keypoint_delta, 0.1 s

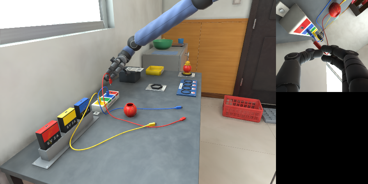R -154 271 815, -26 18 -95, 65 -69 -31, 0, tips 0 -8 159, 15 6 162, -15 9 159. Base. Camera 397, -1 40 91, 100 3 0

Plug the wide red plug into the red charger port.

R499507499499500500499500500t500504498i500494497m500500500 B500500500
